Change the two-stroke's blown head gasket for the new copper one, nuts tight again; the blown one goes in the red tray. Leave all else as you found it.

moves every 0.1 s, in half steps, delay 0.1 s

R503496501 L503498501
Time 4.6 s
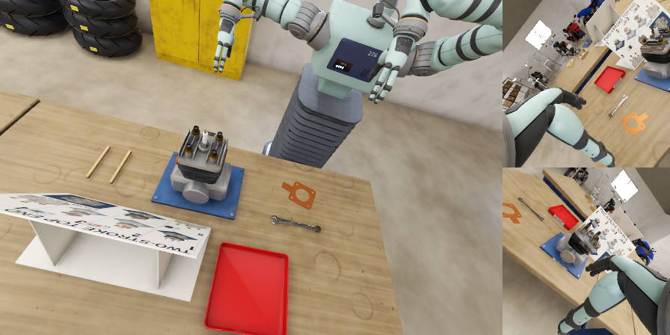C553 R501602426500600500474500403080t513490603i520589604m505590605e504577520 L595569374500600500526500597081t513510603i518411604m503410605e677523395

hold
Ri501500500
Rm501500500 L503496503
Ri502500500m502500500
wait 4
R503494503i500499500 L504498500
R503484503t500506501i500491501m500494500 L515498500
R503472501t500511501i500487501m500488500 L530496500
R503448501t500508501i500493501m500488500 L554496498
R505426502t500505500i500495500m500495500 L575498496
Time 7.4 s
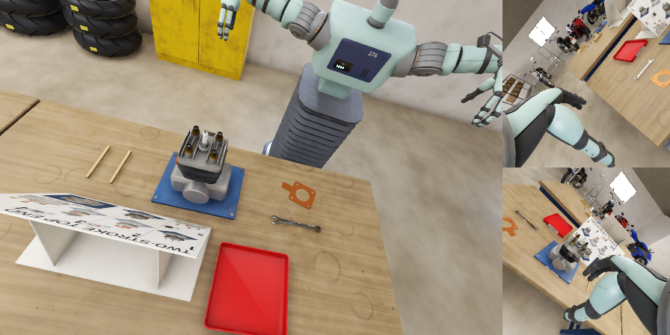C553 R501578426500600500474500403059t513504605i520576606m505576605e502569513 L671569369500600500526500597081t513510603i518411604m503410605e743543417

L577498497
L557498497
L536498497
L518496501
L505496502
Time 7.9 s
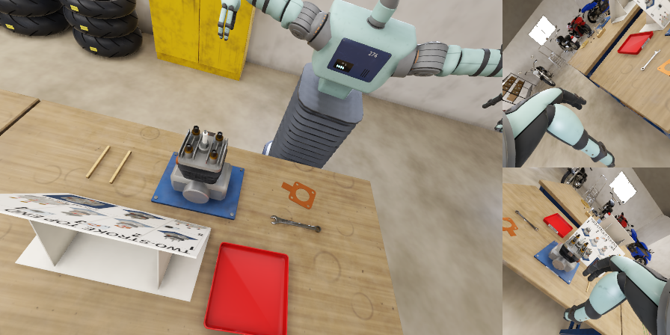C553 R501578426500600500474500403059t513504605i520576606m505576605e502569513 L687569368500600500526500597081t513510603i518411604m503410605e751552427

hold
hold
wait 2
R502496504 L502496504
R502494504 L502494504
hold
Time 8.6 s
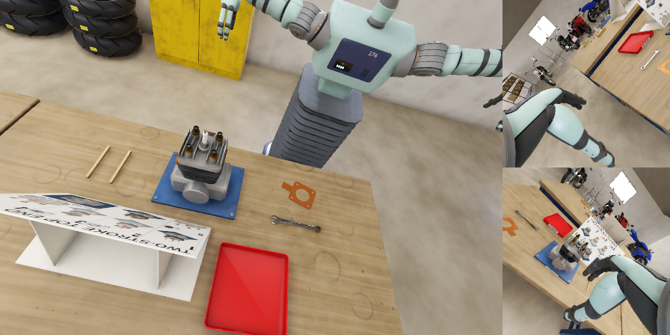C553 R501578427500600500474500403059t513504605i520576606m505576605e502569513 L687569368500600500526500597081t513510603i518411604m503410605e752553427

hold
hold
B501498501
B505491502
B511481504
B517471507
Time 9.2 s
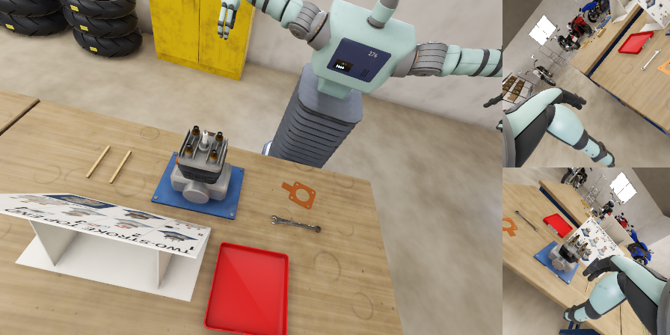C553 R501577426500600500475500403059t513504605i520576606m505576605e500569512 L687569368500600500525500597081t513510603i518411604m503410605e750553427

B522462510
B526455511
B529450512
B531447513
B532446514
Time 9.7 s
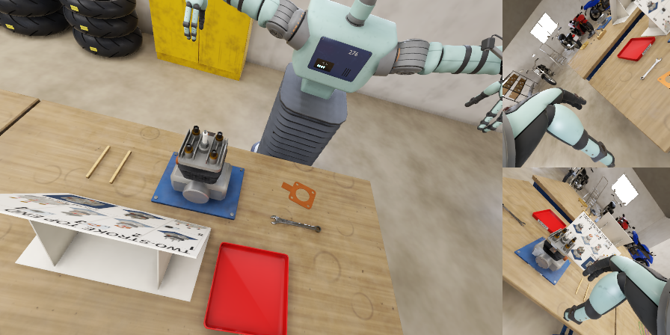C553 R477578414500600500478500402059t513504605i520576606m505576605e475569501 L665569363500600500522500598081t513510603i518411604m503410605e727552424

B532446513
B530448513
B528452512
B525458510
B520465508
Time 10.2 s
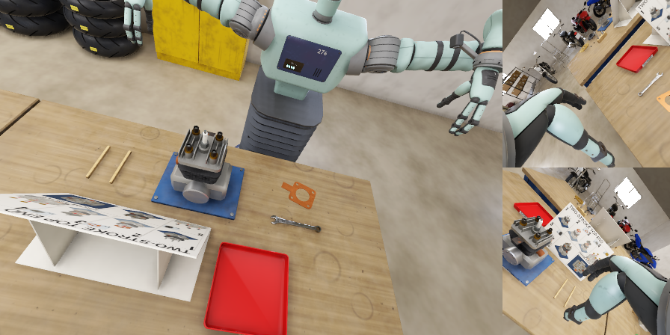C553 R446578395500600500484500401059t513504605i520576606m505576605e436569480 L636569354501600500517500599081t513510603i518411604m503410605e694553419

B515474507
B509484504
B504493501
hold
hold
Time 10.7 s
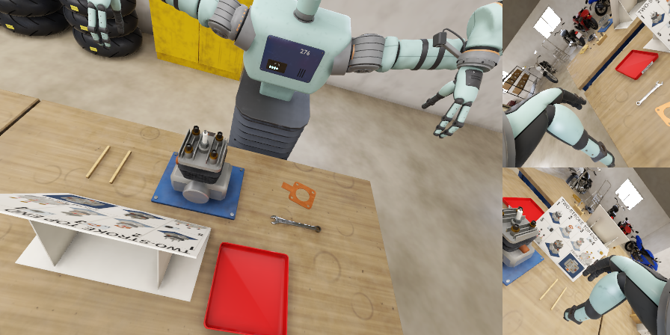C553 R436578389500600500485500401059t513504605i520576606m505576605e428569475 L627569351500600500515500599081t513510603i518411604m503410605e686553418

hold
hold
hold
hold
hold
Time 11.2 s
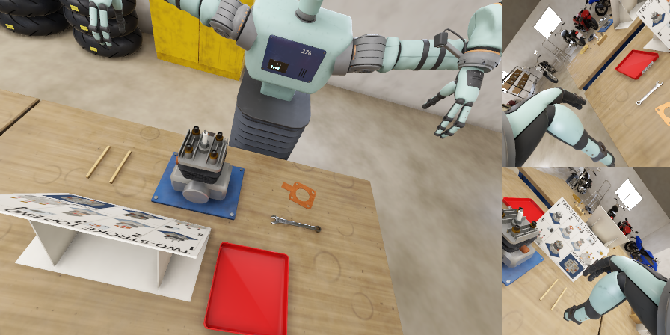C553 R437578389500600500485500401059t513504605i520576606m505576605e428569475 L627569351500600500515500599081t513510603i518411604m503410605e686553417

hold
R503496501
R500496496497502497500
R501496488490504493500
R504492479484506489500
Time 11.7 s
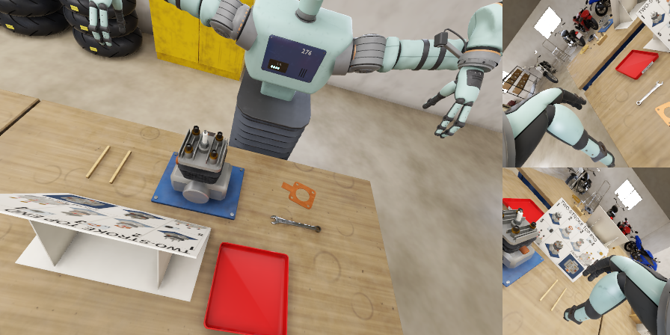C553 R437577388501600499485499401059t513504605i520576606m505576605e428569475 L628569351500600500515500599081t513510603i518411604m503410605e686553417

R504488470476510486500e496518495
R506484460470512482500e494524492
R509478450464512479500e494524487
R509468441458510475500e493530484
R511460436452508471500e492534477
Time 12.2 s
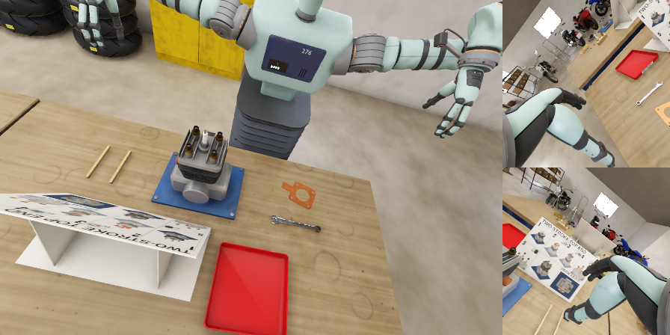C553 R439574377515596476474480406060t513503605i520576606m505576605e427573473 L628569351500600500515500599081t513510603i518411604m503410605e686553417

R517450434446506467500e491540475
R521438434441502465500e492538471
R528430435437498462500e493536464 Le501500502
R536426438437490460500e495538454
R547422447436482458500e495534448
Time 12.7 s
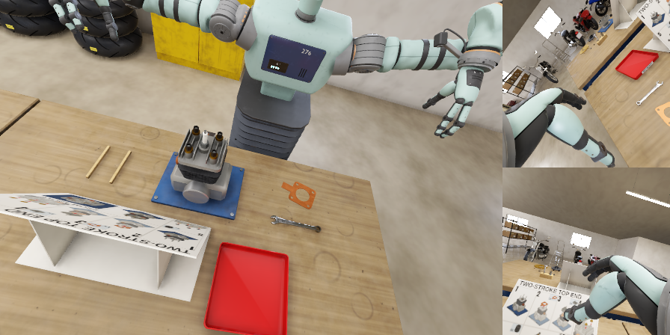C553 R445559357540563434458448425060t513503605i520576606m505576605e425582465 L628569351500600500515500599081t513510603i518411604m503410605e686553417

R558422459437474460500e497530443
R576424473438462464500e498526435
R591430488440452472500
R600444500441450491500e503508427
R607460510446456515500e506496425
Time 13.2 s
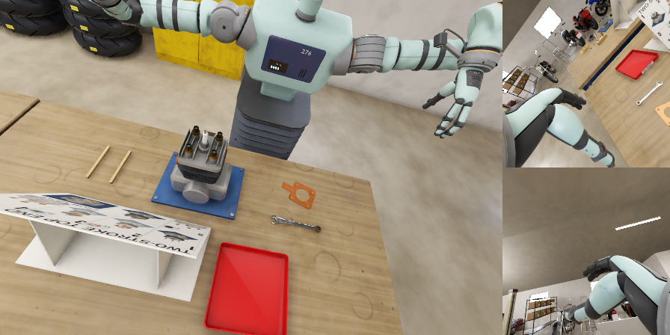C553 R464537346574503433455428447060t513503605i520576606m505576605e424588449 L628569351500600500515500599081t513510603i518411604m503410605e686553417

R619480518451458537500e509482426
R622502523456458550500e511468430
R617524527464458557500e512462438
R608546527472458565500e514456443
R595564526481460572500e517448449
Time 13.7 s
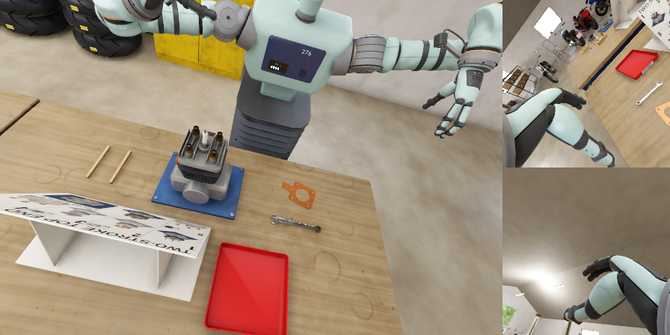C553 R497534352594510468502403476060t513503605i520576606m505576605e427583429 L628569351500600500515500599081t513510603i518411604m503410605e686553417

R574578524489466575500e518444457
R547584517494472577500e519444463
R525584511501478576500
R503580503504486575500
R486568498505494572500
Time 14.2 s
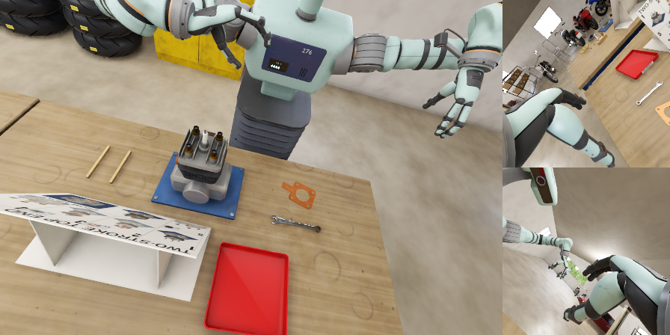C553 R514558358573568492568427496060t513503605i520576606m505576605e431569419 L628569351500600500515500599081t513510603i518411604m503410605e686552418

R472556497507500567500
R464544494507506560500e515456494
R462532493505508552500e516456493
R463520495506508543500
R466512497505510535500
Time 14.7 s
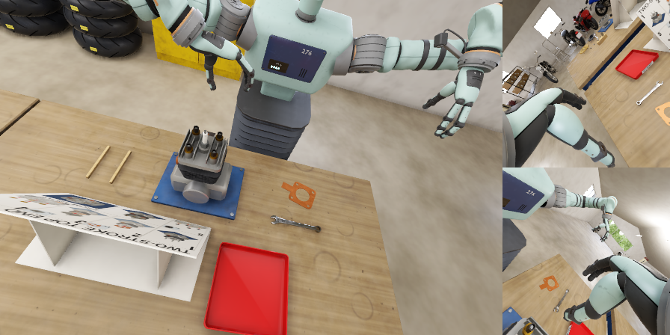C553 R505575356522597498597478492060t513503605i520576606m505576605e436557415 L628569351500600500515500599081t513510603i518411604m503410605e686553417

R473508499503508527500
R480504500502506519500
R489500500
hold
hold
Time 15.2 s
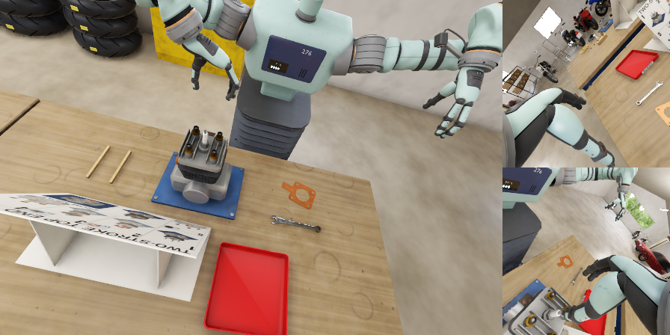C553 R497578355501600500599500486060t513503605i520576606m505576605e437553415 L628569351500600500515500599081t513510603i518411604m503410605e686553417

R495510504t500499500m500499500
R489526505499500498500t500505500i500495500m500493500
R479552507498500496500t500510500i500490500m500488500
R472568506498500495500i500490500m500488500
R480544504t500509500i500489500m500488500
